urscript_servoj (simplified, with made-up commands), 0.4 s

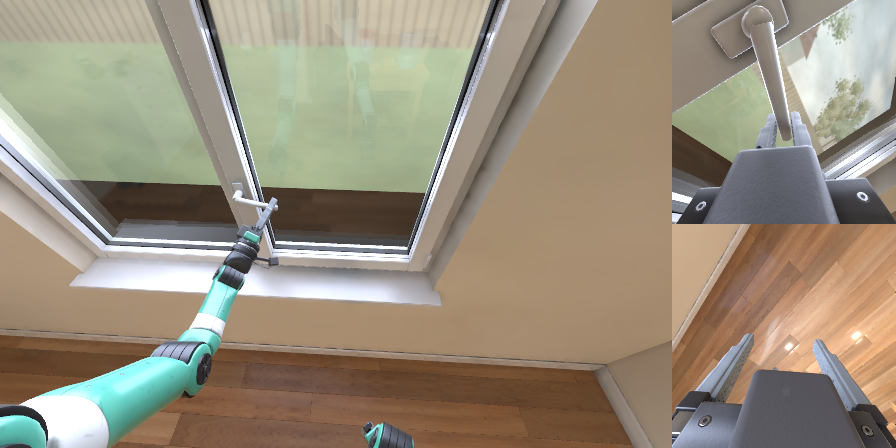R joints -34 43 13 0 -55 34, 336 25 982, 0 0 -100, 0 -100 0, 80. L joints 57 21 58 -41 32 107, 391 643 1294, 79 57 23, 7 -46 89, 18. Torso joints 592. Base. Camera 243 67 1828, 37 57 -74, 84 -54 0
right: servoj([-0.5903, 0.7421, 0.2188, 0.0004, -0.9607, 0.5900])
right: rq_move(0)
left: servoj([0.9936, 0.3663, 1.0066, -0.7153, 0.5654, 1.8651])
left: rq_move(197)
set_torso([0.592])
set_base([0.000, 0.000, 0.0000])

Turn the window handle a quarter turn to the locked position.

right: servoj([-0.5927, 0.7734, 0.1501, 0.0008, -0.9241, 0.5921])
left: servoj([1.0794, 0.3866, 0.9478, -1.0195, 0.5799, 1.7701])
left: rq_move(255)
set_torso([0.591])
set_base([0.000, 0.000, 0.0003])
